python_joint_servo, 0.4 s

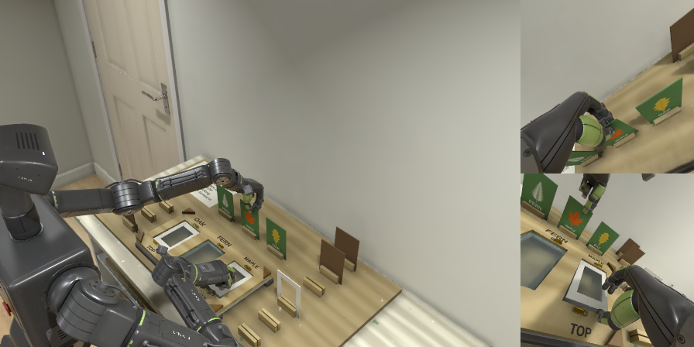R joints 45 38 -75 130 1 -99 85, 427 -119 921, 25 -3 -97, 95 -16 25, 37, tips 15 21 124, 24 73 125, 7 72 125, -10 41 65, -21 38 58. L joints 66 0 -45 53 20 -74 36, 685 25 981, 2 -1 -100, -100 0 -2, 0, tips 15 -39 124, 23 -53 124, 6 -52 125, -10 -42 58, -22 -42 52. Torso joints 467. Base. Camera -119 -916 1977, 55 61 -57, 74 -67 -2
right.servo_j([0.790, 0.655, -1.317, 2.274, 0.026, -1.733, 1.480])
right.gripper.move(0.037)
right.move_thumb(0.015, 0.021, 0.124)
right.move_index(0.024, 0.073, 0.125)
right.move_middle(0.007, 0.072, 0.125)
right.move_ring(-0.010, 0.041, 0.065)
right.move_little(-0.021, 0.038, 0.058)
left.servo_j([1.154, -0.008, -0.790, 0.927, 0.353, -1.298, 0.637])
left.gripper.move(0.000)
left.move_thumb(0.015, -0.039, 0.124)
left.move_index(0.023, -0.053, 0.124)
left.move_middle(0.006, -0.052, 0.125)
left.move_ring(-0.010, -0.042, 0.058)
left.move_little(-0.022, -0.042, 0.052)
torso.move(0.467)
base.move(0.000, 0.000, 0.000)

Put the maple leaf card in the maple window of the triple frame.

right.servo_j([0.819, 0.651, -1.274, 2.308, 0.137, -1.793, 1.455])
right.move_thumb(0.015, 0.020, 0.124)
right.move_ring(-0.010, 0.040, 0.066)
right.move_little(-0.021, 0.038, 0.059)
left.servo_j([1.165, -0.008, -0.785, 0.936, 0.357, -1.317, 0.635])
left.move_thumb(0.015, -0.045, 0.122)
left.move_index(0.023, -0.051, 0.124)
left.move_middle(0.006, -0.047, 0.123)
